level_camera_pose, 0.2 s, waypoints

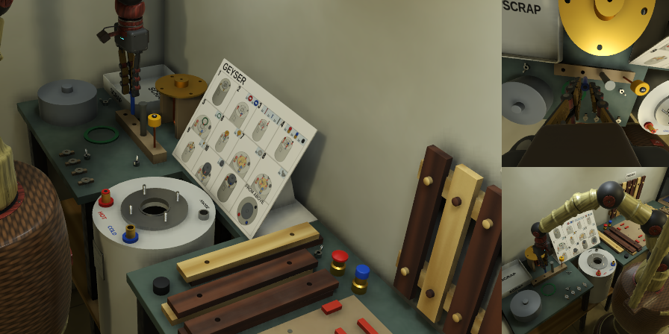R -267 836 1684, 0 100 0, 65 0 -76, 17. Base. Camera 986, 4 54 84, 100 -7 0
R433709671500600500565500424017 B500500500

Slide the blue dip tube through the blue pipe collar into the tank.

R431702646500600499564499424012 B499501500
